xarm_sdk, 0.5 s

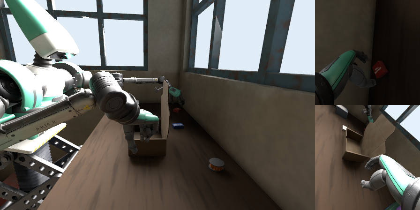R 495 -292 135, 7 15 -99, 49 85 17, 40, tips 15 19 124, 23 74 125, 6 75 125, -10 40 66, -21 39 60. L 765 444 67, 33 34 -88, -72 70 0, 68, tips 15 -6 125, 24 -88 126, 6 -88 125, -10 -40 66, -21 -39 59. Base. Camera 509 -704 360, 8 96 -25, 100 -8 2
right.set_servo_cartesian([494.8, -292.2, 135.2, 170.3, -0.7, 150.0])
right.set_gripper_position(357)
right.move_thumb(14.8, 18.9, 124.4)
right.move_index(23.4, 74.1, 125.1)
right.move_middle(6.5, 74.5, 125.5)
right.move_ring(-9.9, 40.5, 66.3)
right.move_little(-21.5, 39.3, 59.8)
left.set_servo_cartesian([764.8, 444.4, 67.3, -179.9, 28.1, -134.3])
left.set_gripper_position(598)
left.move_thumb(14.9, -5.5, 124.6)
left.move_index(23.8, -88.0, 125.6)
left.move_middle(6.3, -88.1, 125.3)
left.move_ring(-9.8, -40.3, 65.7)
left.move_little(-21.1, -39.3, 59.3)
base.move(0.0, 0.0, 0.0)

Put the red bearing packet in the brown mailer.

right.set_servo_cartesian([494.8, -292.4, 135.1, 170.3, -0.7, 150.0])
right.set_gripper_position(361)
right.move_thumb(14.9, 19.0, 124.4)
right.move_index(23.4, 74.2, 125.1)
right.move_middle(5.9, 74.3, 124.9)
right.move_ring(-9.9, 40.8, 66.3)
right.move_little(-21.3, 39.4, 59.8)
left.set_servo_cartesian([764.4, 444.3, 56.0, -179.9, 28.1, -134.3])
left.set_gripper_position(601)
left.move_thumb(14.9, -5.6, 124.6)
left.move_index(24.1, -88.7, 125.8)
left.move_middle(6.2, -88.8, 125.3)
left.move_ring(-9.9, -40.3, 65.4)
left.move_little(-21.6, -39.3, 58.4)
base.move(-0.2, 0.0, 0.0)
